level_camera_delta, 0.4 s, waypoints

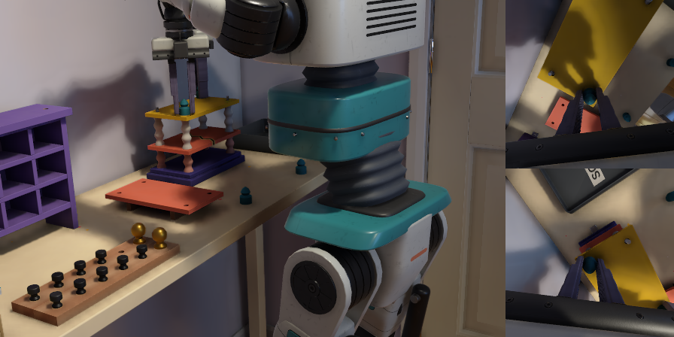R -147 326 1766, 0 100 0, 32 0 -95, 26. L -173 325 1566, 0 100 0, 99 0 13, 25. Base. Camera 510, -1 29 96, 100 4 0

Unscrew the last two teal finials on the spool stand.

R499500500500398500474 L500500499500398500475 B500500500
